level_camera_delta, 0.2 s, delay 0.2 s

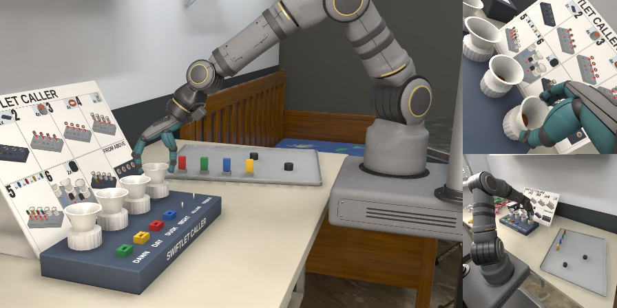R -153 290 1030, 3 100 -2, -100 3 0, 48, tips 14 11 105, 20 72 105, 5 71 105. Base. Camera 395, 0 24 97, 100 -1 0

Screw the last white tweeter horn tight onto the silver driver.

R497495499502610501483t500507499i499490500m500495500 B500500500
